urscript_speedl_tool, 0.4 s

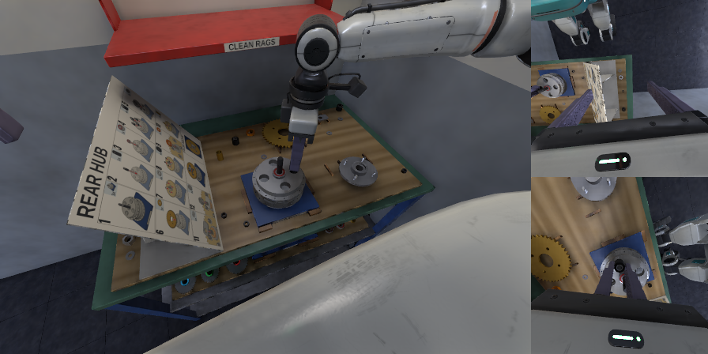R 76 364 338, 0 100 0, -19 0 -98, 24. L -321 119 129, 0 100 0, -91 0 -40, 128. Base. Head -24 52. Camera 501, 0 79 62, 100 0 0

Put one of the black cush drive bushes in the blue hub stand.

speedl(in_tool([-0.001, -0.002, 0.033, 0.00, 0.00, 0.00]), a=5) # right
rq_move(255) # right
speedl(in_tool([0.000, 0.000, 0.000, 0.00, 0.00, 0.00]), a=5) # left
rq_move(0) # left
set_base([0.000, 0.000, 0.000])
set_head([0.00, 0.00])
